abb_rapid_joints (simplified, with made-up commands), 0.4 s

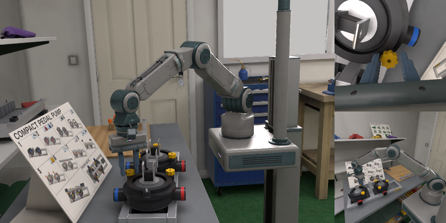R joints -46 50 -5 66 4 64 -66, 530 447 976, 1 0 -100, 96 29 1, 33. Torso joints 546. Base. Camera 466 1494 1399, -6 -97 -22, -100 7 -4
MoveAbsJ [-46.1,49.7,-4.8,65.6,4.0,64.4,-65.6], v10, fine, tool0;
g_MoveTo 33.5;
Set_torso [546.0];
Set_base [0.0,0.0,0.0];

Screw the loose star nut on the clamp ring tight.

MoveAbsJ [-39.5,50.1,7.9,65.1,-6.9,65.0,-112.5], v150, fine, tool0;
g_MoveTo 33.4;
Set_base [0.2,0.0,0.0];
